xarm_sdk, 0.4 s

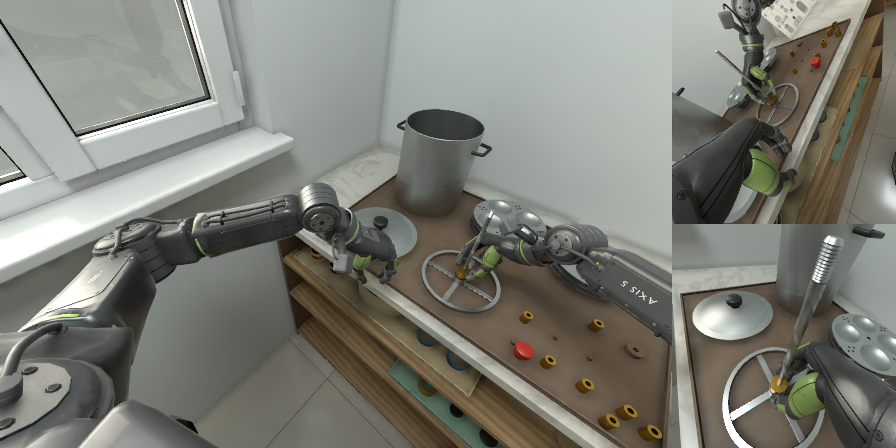R 597 -83 913, -24 35 -90, 93 35 -11, 24, tips 15 28 124, 24 68 125, 6 66 126, -10 40 66, -21 39 59. L 463 106 947, 0 0 -100, -57 82 0, 24, tips 15 -27 124, 24 -66 125, 6 -66 125, -10 -40 66, -21 -39 60. Base. Camera 101 33 1437, 67 29 -68, 40 -92 0
right.set_servo_cartesian([596.7, -82.9, 912.6, -173.0, -24.4, 107.5])
right.set_gripper_position(214)
right.move_thumb(15.2, 27.7, 124.4)
right.move_index(23.6, 67.7, 125.4)
right.move_middle(6.3, 66.1, 125.8)
right.move_ring(-9.6, 39.7, 65.9)
right.move_little(-21.0, 38.7, 59.2)
left.set_servo_cartesian([463.2, 105.6, 946.8, 179.9, 0.0, -145.3])
left.set_gripper_position(213)
left.move_thumb(15.0, -27.2, 124.2)
left.move_index(23.8, -66.3, 125.3)
left.move_middle(6.1, -66.3, 125.2)
left.move_ring(-10.0, -40.0, 65.7)
left.move_little(-21.5, -38.9, 59.7)
base.move(0.0, 0.0, 0.0)

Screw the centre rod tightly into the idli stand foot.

right.set_servo_cartesian([594.5, -81.9, 911.4, -173.1, -24.0, 97.5])
right.set_gripper_position(61)
right.move_thumb(16.0, 41.4, 120.5)
right.move_index(22.7, 60.8, 124.2)
right.move_middle(6.3, 58.5, 122.7)
right.move_ring(-9.6, 39.7, 63.0)
right.move_little(-21.0, 38.7, 56.3)
left.set_servo_cartesian([462.7, 105.8, 947.0, 179.9, 0.0, -145.3])
left.set_gripper_position(217)
left.move_thumb(15.1, -26.9, 124.3)
left.move_index(23.9, -66.7, 125.5)
left.move_middle(6.8, -66.7, 125.2)
left.move_ring(-10.0, -40.1, 65.4)
left.move_little(-21.1, -39.2, 60.1)
base.move(-0.2, -0.1, 0.0)
